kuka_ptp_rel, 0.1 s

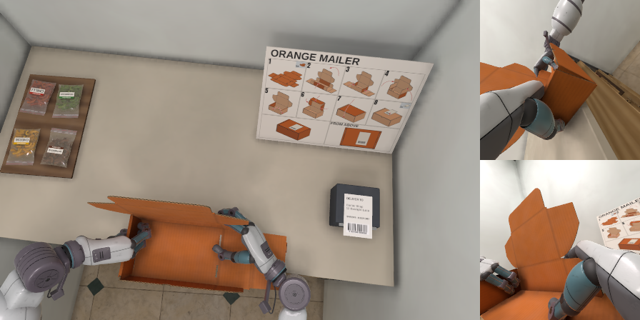R joints 50 13 -6 69 97 -51 -31, 874 -107 918, 15 90 -42, 85 9 52, 67, tips 23 16 150, 30 103 155, 6 103 154. L joints 61 31 -35 87 69 -57 -72, 853 134 910, 56 -4 -83, -6 99 -9, 4, tips 21 -56 151, 29 -80 153, 6 -83 153. Torso joints 497. Base. Camera 782 -181 1895, 31 4 -95, 12 -99 0

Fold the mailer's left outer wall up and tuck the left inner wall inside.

R: PTP_REL {A1 0.10, A2 -0.04, A3 -0.01, A4 -0.20, A5 0.01, A6 -0.02, A7 -0.08}
R: GRIP(80.0)
L: PTP_REL {A1 -0.94, A2 0.39, A3 -0.24, A4 1.05, A5 -2.00, A6 2.20, A7 -1.30}
L: GRIP(0.0)
